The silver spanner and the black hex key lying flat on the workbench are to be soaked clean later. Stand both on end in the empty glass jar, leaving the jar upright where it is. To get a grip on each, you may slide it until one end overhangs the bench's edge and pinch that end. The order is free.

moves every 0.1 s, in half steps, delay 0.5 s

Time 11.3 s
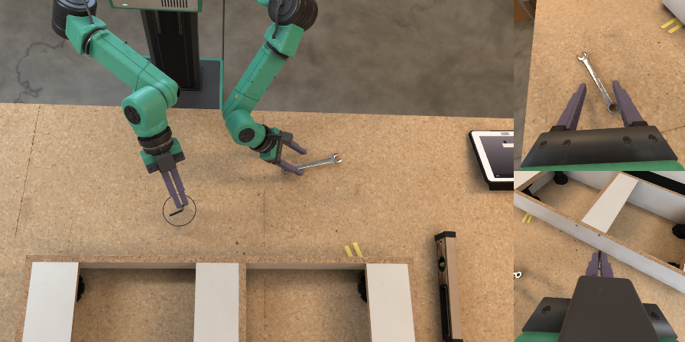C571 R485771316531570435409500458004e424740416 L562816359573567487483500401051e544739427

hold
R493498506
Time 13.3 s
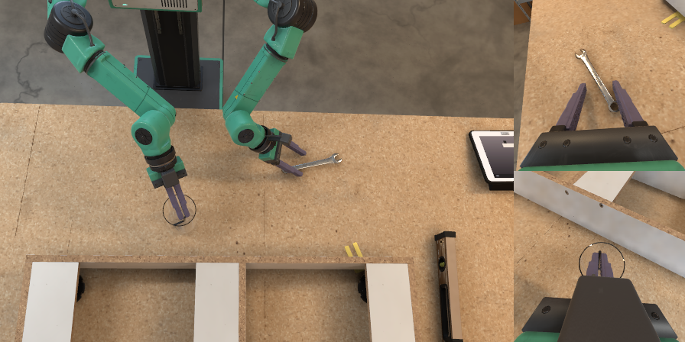C571 R484800316530570435409500458004e418749413 L562819359573567486481500402051e544741426

hold
hold
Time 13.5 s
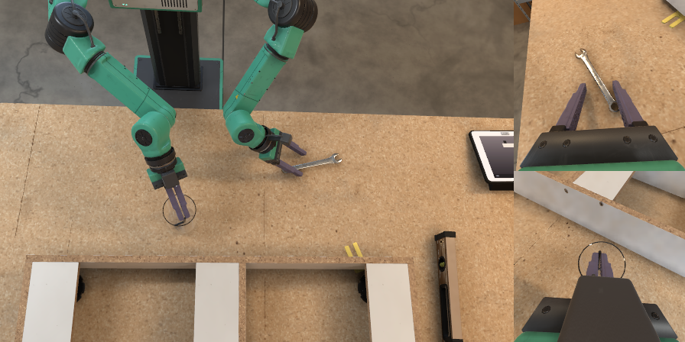C571 R484800315530569435409499458004e419749413 L562820359573567486481500402051e544741426

hold
L497498501
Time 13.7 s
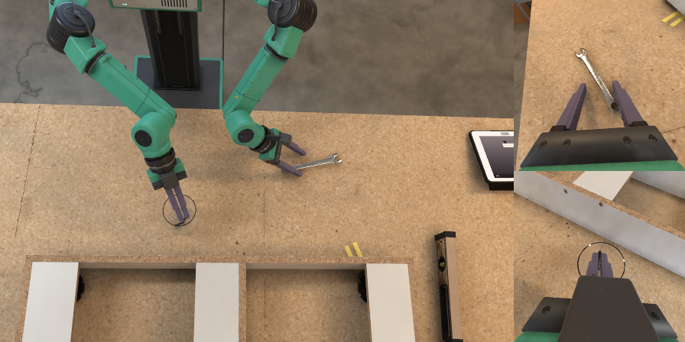C571 R484800315530569435409499458004e419750413 L562820359573567486481500402051e544741426

hold
hold
R497502503500500500510
R497502503500500500509
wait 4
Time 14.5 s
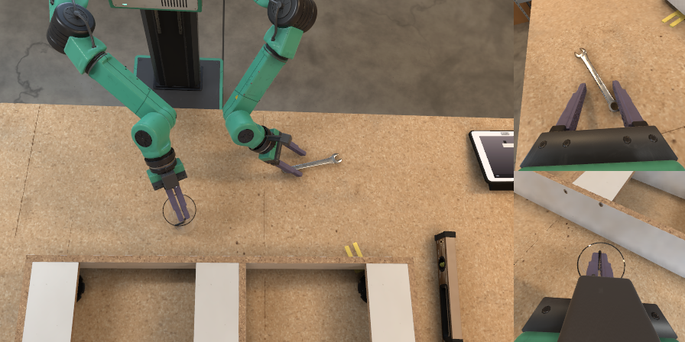C571 R484800315530569435409499458004e419750413 L562820359573567486481500402051e544741426

hold
R497478503 L498498510
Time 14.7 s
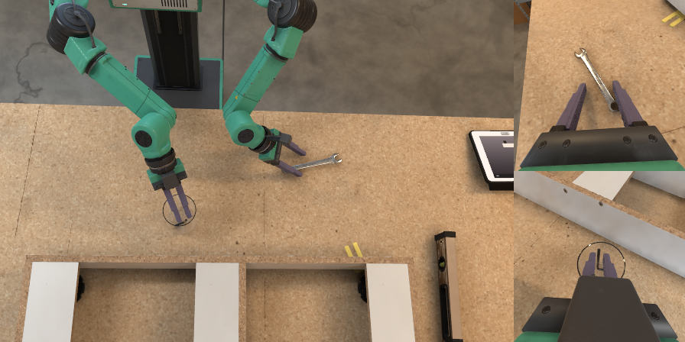C571 R484800315530569435409499458013e419750413 L562820359573567486481500402051e544741426

R495458507 L497498520
R488440521e483460505 L498496529
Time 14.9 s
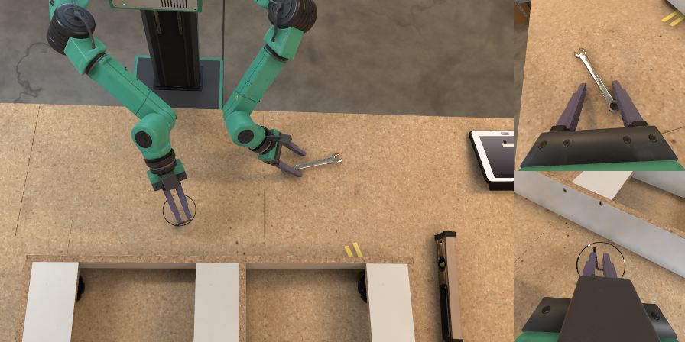C571 R484800315530570435409499458013e419750413 L562820359573567486481500402051e544741426

R477430534e462446510 L500496536
R447430528e443450511 L500496540
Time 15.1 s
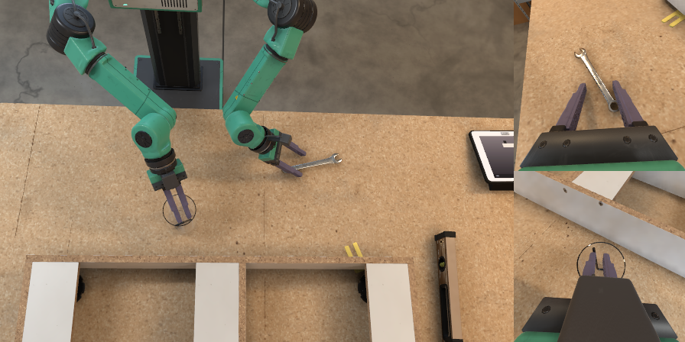C571 R484800315530569435409499458013e419750413 L562820359573567486481500402051e544741426

R419438513e432464511 L498498540
R401450496e432480511 L498498535500500500500
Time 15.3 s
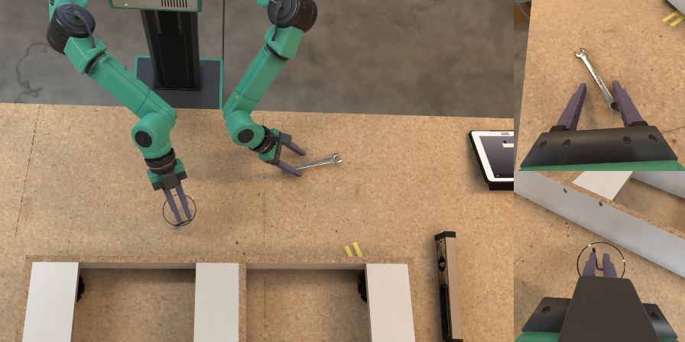C571 R484798315530569435409499458013e419748413 L562820360573567486481500402051e545740427

R397462484e443492509 L500498530
R404468478 L501500526500500500500
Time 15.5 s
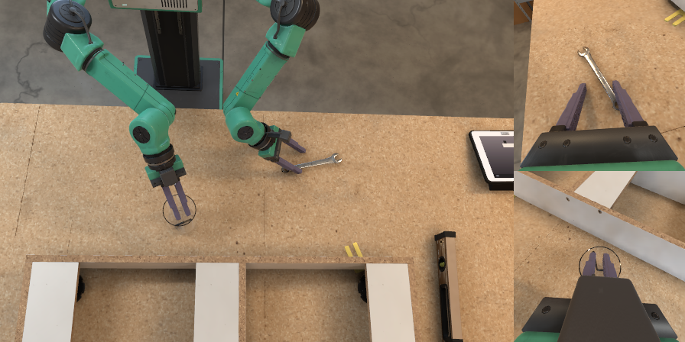C571 R483791317530569434409499458013e414742414 L562820363573567486480500402051e547739429

R412470478 L501500520
R429476485 L500498513
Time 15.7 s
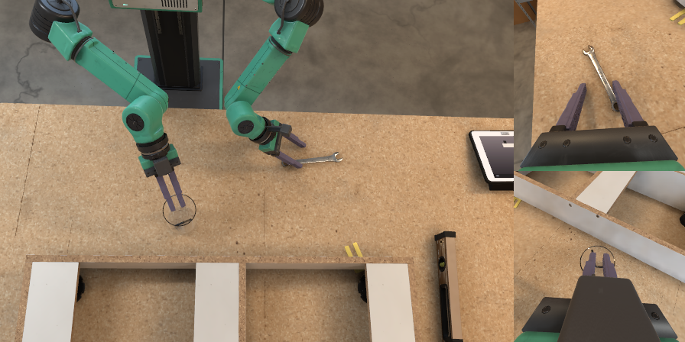C571 R477784320530569434409499458013e406737415 L562820367573567485480500402051e549739431

R447482489
R470490495
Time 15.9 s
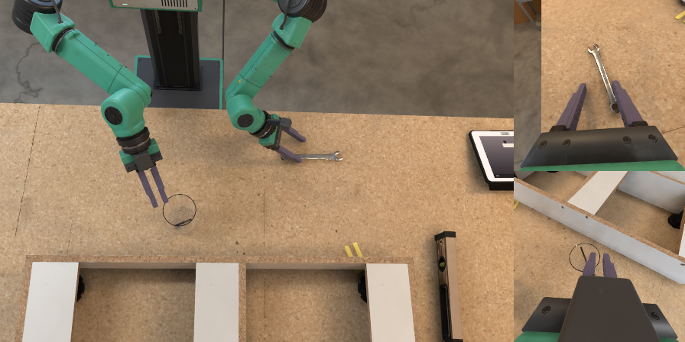C571 R466779318530569434409499458013e400736417 L562820371573567485480500402051e551738433

R489496500
R497498501
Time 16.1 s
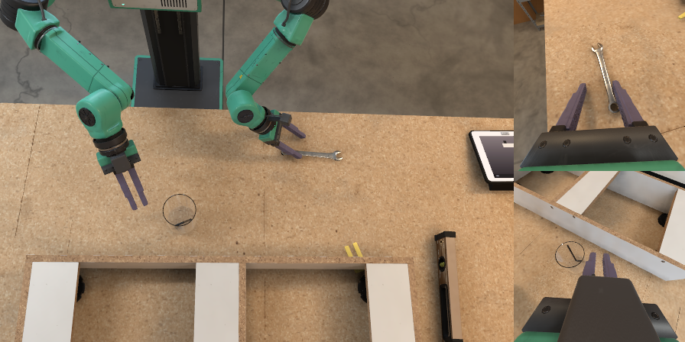C571 R456776316530569435409500458013e395736418 L562820373573567485480500402051e552738435

hold
hold
